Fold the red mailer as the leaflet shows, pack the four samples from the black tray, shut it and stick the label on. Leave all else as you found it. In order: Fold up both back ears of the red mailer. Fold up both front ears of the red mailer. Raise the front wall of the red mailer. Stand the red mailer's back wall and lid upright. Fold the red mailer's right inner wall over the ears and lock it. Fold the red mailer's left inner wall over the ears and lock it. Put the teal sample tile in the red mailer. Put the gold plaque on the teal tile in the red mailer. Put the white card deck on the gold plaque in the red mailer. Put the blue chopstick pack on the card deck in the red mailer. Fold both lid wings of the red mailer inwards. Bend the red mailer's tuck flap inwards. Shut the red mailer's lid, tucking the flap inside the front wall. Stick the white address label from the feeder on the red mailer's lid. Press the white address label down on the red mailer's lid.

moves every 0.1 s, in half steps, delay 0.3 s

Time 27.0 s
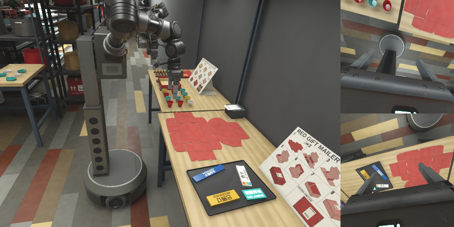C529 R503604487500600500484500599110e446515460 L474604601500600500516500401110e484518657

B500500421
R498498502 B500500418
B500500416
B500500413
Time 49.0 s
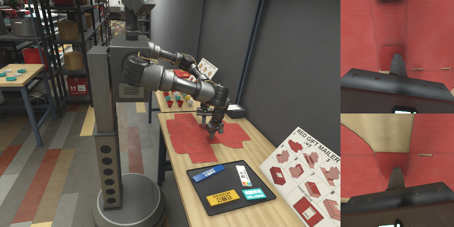C529 R578695527497598519410506458000e558594466 L571695564504598481400505508000e533595616

R509444424480500497500 L481446573522500503500
R498466396482500497500 L461466595518500503500
R478488379486500498500 L434488606514500504500
R442500388488500500500 L405500585510500504500
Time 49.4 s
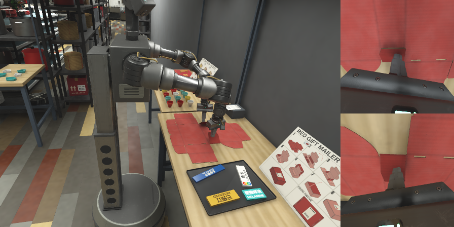C529 R579685519499599510410504457000e561583462 L569685571502599490400503508000e534585621

R407502411488500500500e495492428 L382502552510500502500e464496563
R382504436490500498500e496500454 L367504519510500502500e473502541
R370506449490500498500e495508476 L360504501510500502500e485512519
R369508457490500500500 L362506491510500502500e494522502
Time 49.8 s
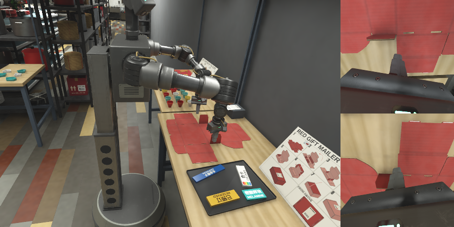C529 R572683497500600501410501457000e561580445 L555682589500600499400500508000e526583636

R373512459490500500500 L366512491510500502500e503530484
R381534466490500500500 L378534492510500504500
R399556472490500500500 L396554492510500504500
R437558484 L434558494
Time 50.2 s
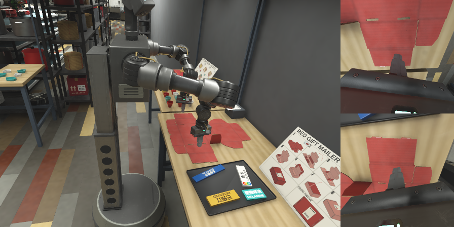C529 R546684486503600494410500457000e560583442 L526683590500600506400499508000e524586638

R476546493 L476546497
R498534498 L498534500
R500524500 L502524498
R500512506 L500512494
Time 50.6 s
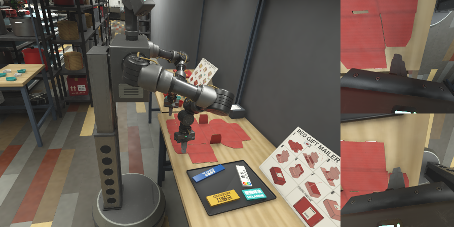C529 R528693481503599489409498458000e557595447 L509693589498599512400497508000e524598633

R498506510 L500504492
R498504512 L502500490
R497504516 L502500490
R497504516 L502502492
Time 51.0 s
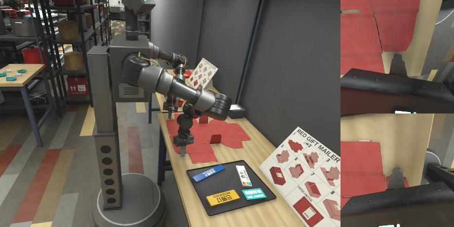C529 R529697481503599488409498458000e557597447 L509697588498599512400497508000e523601632

R497504516 L502500492
R498500514 L502496496
R498496512 L502492496
R498488510 L502486496
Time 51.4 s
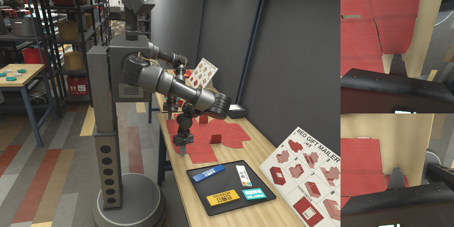C529 R528697483503599488409498458000e557598449 L509697586498599512400497508000e524601630

R500480510 L502480492
R498472510 L502472488
R498468514 L502468486e521466483
R497464518 L503466482e529454475
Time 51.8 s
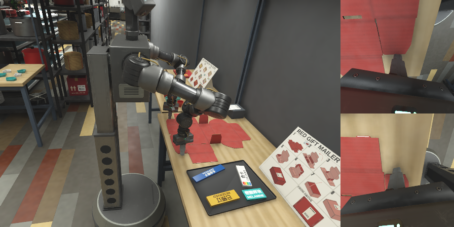C529 R528696484503599487409497458000e557596450 L509696587497599513400496508000e525599630

R497468518 L503468482e525460481
R500486502 L500486498e504482504
R503508482 L497508518
R505530472 L495532530
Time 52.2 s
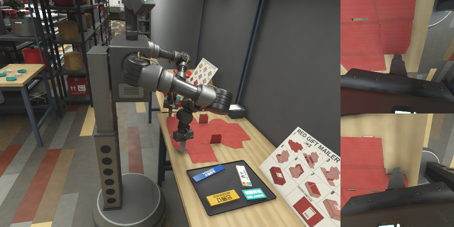C529 R528690485503599487409497458000e559592452 L509689585498599513400497508000e530592626

R505542474500500500500 L495542526e469534535
R505530484 L495532516e475532519
R502512494 Le488514510
hold
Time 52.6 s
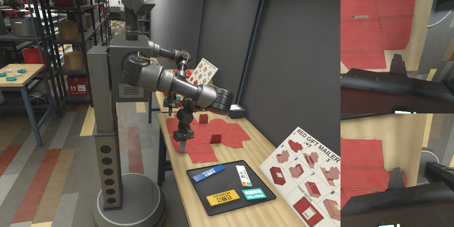C529 R528692482503599488409498458000e557595446 L509692588497599512400497508000e526595632

hold
hold
R500508504500498500500 L500508496
R502514510 L500514492
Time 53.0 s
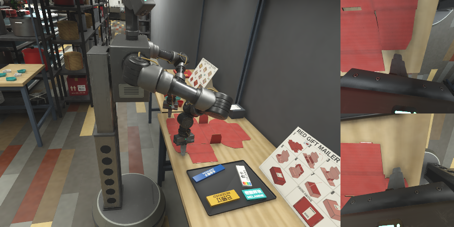C529 R529695481503599488410498458000e557596445 L508695589498599512400497508000e524597633

R502512514 L500512486
R499504516 L503504484
R498500514 L502498486
R498496510e503494516 L502496488
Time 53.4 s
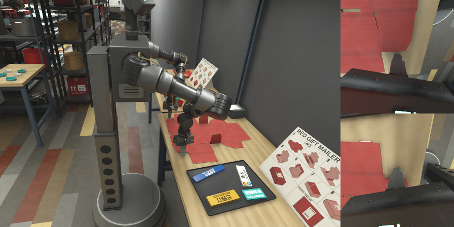C529 R529697482503599488410498457000e557597447 L508697588498599512400497508000e524599632

R498488510 L502490490500498500500
R498480512 L502480488
R495468518 L503466482
R495458526504500500500 L505458474496500498500
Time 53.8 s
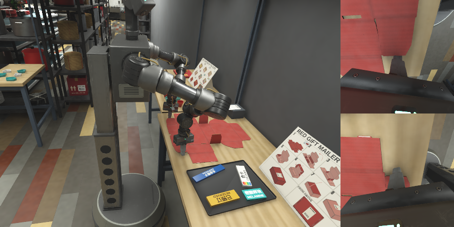C529 R529697483503599487410497457000e557596450 L509696587497599513400496508000e526599629

R493452540510500502500 L507454462490500498500
R490454552518500505500 L510454450482500497500
R488464566522500505500 L512462436480500497500
R485476576520500505500 L515476428480500495500
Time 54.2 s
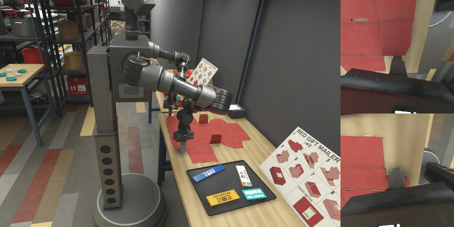C529 R528690486503599488410497457000e559591453 L509689584498599512400497507000e529593627

R485492578518500503500 L515492426482500495500
R485504574518500503500e497514524 L515504428482500497500
R486520566518500503500 L512518432482500497500
R488530560518498503500 L510530438482500497500
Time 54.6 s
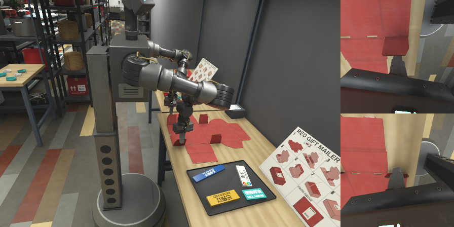C529 R526683498500600500410500457000e560589455 L512682571500600500400500507000e531591624

R490540548516498505500 L508540452484500497500e484542503
R495546538514500502500 L507546462486500498500
R495544524510500502500 L505544476490500498500
R497538516508500500500 L502538486492500498500
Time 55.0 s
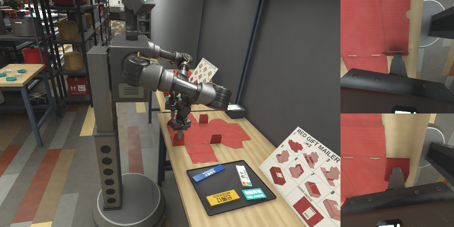C529 R523687512498599512410504456000e558596457 L514687558502599488400503507000e530599622

R498522506 L502522494
R500504500 L500504500
R500474486494500500500 L498472514506500500500
R505446470488500500500 L495444530512500502500
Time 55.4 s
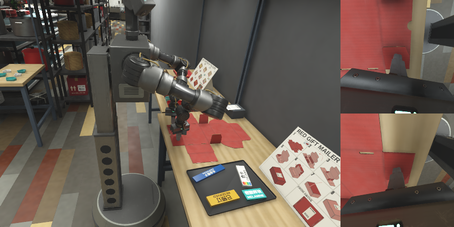C529 R523695516497598519410506457000e555603455 L515695554503598481400505507000e526605624

R510436448482500497500e524430513 L490434552518500503500
R512446430480502495500e520434503 L487444574520500505500
R511464424484506497500e513452478 L501464594516496505500
R507482428490512500500 L522480603508490502500
